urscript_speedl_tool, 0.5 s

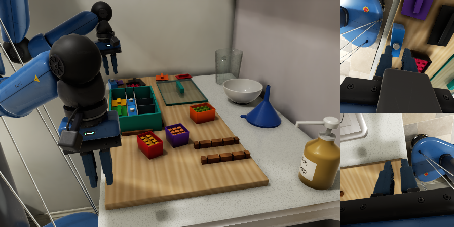R -135 333 400, 5 100 -3, -98 4 -18, 17. L -244 335 1053, 3 100 1, 93 -4 38, 22. Base. Camera 445, -1 45 89, 100 2 0

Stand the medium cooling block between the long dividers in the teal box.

speedl(in_tool([0.000, 0.000, 0.000, 0.00, 0.00, 0.00]), a=5) # right
rq_move(208) # right
speedl(in_tool([-0.001, -0.001, 0.054, 0.06, 0.00, -0.02]), a=5) # left
rq_move(196) # left
set_base([0.000, 0.000, 0.000])
